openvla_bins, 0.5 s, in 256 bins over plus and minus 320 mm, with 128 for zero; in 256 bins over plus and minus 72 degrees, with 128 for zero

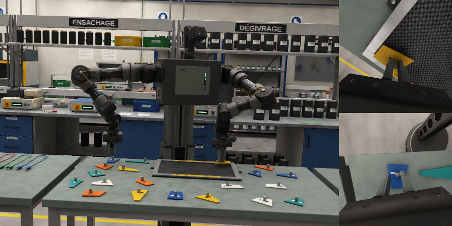R -331 226 2136, -6 94 34, 99 2 13, 28. L 294 264 2089, -3 99 14, -89 4 -44, 13. Base. Camera 581, 4 -99 -14

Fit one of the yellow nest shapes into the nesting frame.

129 138 129 127 128 127 65 128 133 128 127 127 129 0 128 128 128
